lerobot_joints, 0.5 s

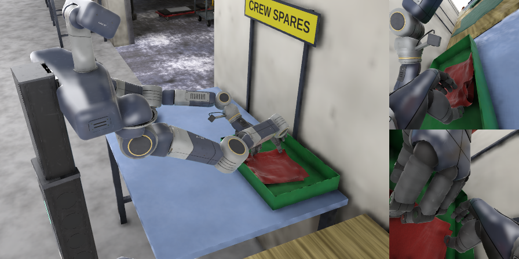R joints 12 68 -66 30 89 -41 -69, 747 -100 851, 36 -6 -93, 46 88 12, 41, tips 15 19 125, 21 75 125, 4 75 126, -13 75 121, -28 78 109. L joints 7 64 -67 39 103 -55 -70, 618 -59 851, 7 -23 -97, -16 96 -24, 42, tips 15 -19 124, 21 -75 125, 4 -76 125, -13 -76 122, -28 -78 109. Torso joints 569. Base. Camera -226 -1043 1724, 44 74 -51, 85 -53 -2
{"right_j1.pos": 12.5, "right_j2.pos": 68.1, "right_j3.pos": -66.5, "right_j4.pos": 29.7, "right_j5.pos": 88.8, "right_j6.pos": -40.8, "right_j7.pos": -68.7, "right_grip.pos": 43, "right_thumb_x.pos": 15.1, "right_thumb_y.pos": 19.0, "right_thumb_z.pos": 124.6, "right_index_x.pos": 21.2, "right_index_y.pos": 75.2, "right_index_z.pos": 125.3, "right_middle_x.pos": 3.7, "right_middle_y.pos": 75.2, "right_middle_z.pos": 125.5, "right_ring_x.pos": -12.8, "right_ring_y.pos": 75.4, "right_ring_z.pos": 121.3, "right_little_x.pos": -28.1, "right_little_y.pos": 78.3, "right_little_z.pos": 109.4, "left_j1.pos": 6.9, "left_j2.pos": 63.9, "left_j3.pos": -66.7, "left_j4.pos": 39.2, "left_j5.pos": 102.5, "left_j6.pos": -55.0, "left_j7.pos": -70.1, "left_grip.pos": 43, "left_thumb_x.pos": 15.2, "left_thumb_y.pos": -18.8, "left_thumb_z.pos": 124.0, "left_index_x.pos": 21.0, "left_index_y.pos": -75.2, "left_index_z.pos": 125.1, "left_middle_x.pos": 3.8, "left_middle_y.pos": -75.8, "left_middle_z.pos": 125.4, "left_ring_x.pos": -12.5, "left_ring_y.pos": -75.8, "left_ring_z.pos": 121.7, "left_little_x.pos": -27.6, "left_little_y.pos": -78.0, "left_little_z.pos": 109.5, "t1.pos": 569.1, "forward.pos": 0.0, "left.pos": 0.0, "turn_left.pos": 0.0}

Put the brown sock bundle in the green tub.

{"right_j1.pos": 14.4, "right_j2.pos": 71.8, "right_j3.pos": -67.3, "right_j4.pos": 34.1, "right_j5.pos": 86.7, "right_j6.pos": -44.4, "right_j7.pos": -62.7, "right_grip.pos": 48, "right_thumb_x.pos": 15.1, "right_thumb_y.pos": 16.5, "right_thumb_z.pos": 124.5, "right_index_x.pos": 21.2, "right_index_y.pos": 77.3, "right_index_z.pos": 125.3, "right_middle_x.pos": 3.7, "right_middle_y.pos": 77.3, "right_middle_z.pos": 125.5, "right_ring_x.pos": -12.7, "right_ring_y.pos": 77.5, "right_ring_z.pos": 121.3, "right_little_x.pos": -28.0, "right_little_y.pos": 80.2, "right_little_z.pos": 109.7, "left_j1.pos": 10.2, "left_j2.pos": 67.0, "left_j3.pos": -67.2, "left_j4.pos": 45.7, "left_j5.pos": 100.9, "left_j6.pos": -57.6, "left_j7.pos": -63.4, "left_grip.pos": 47, "left_thumb_x.pos": 15.2, "left_thumb_y.pos": -16.7, "left_thumb_z.pos": 124.0, "left_index_x.pos": 21.0, "left_index_y.pos": -76.9, "left_index_z.pos": 125.1, "left_middle_x.pos": 3.8, "left_middle_y.pos": -77.6, "left_middle_z.pos": 125.3, "left_ring_x.pos": -12.5, "left_ring_y.pos": -77.5, "left_ring_z.pos": 121.6, "left_little_x.pos": -27.6, "left_little_y.pos": -79.6, "left_little_z.pos": 109.4, "t1.pos": 569.6, "forward.pos": -0.1, "left.pos": 0.0, "turn_left.pos": 0.0}
